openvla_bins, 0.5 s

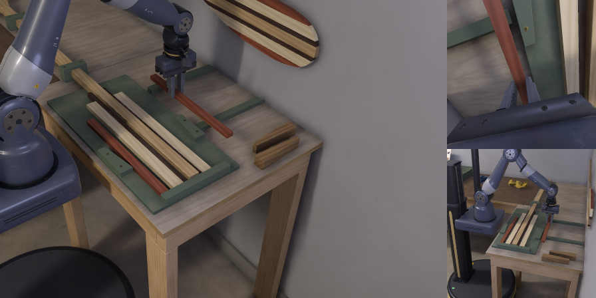R -139 -170 1374, -7 76 64, -76 38 -53, 21. Base. Camera 1670, 7 -77 -64

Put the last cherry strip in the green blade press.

102 163 90 128 128 128 1 128 128 128
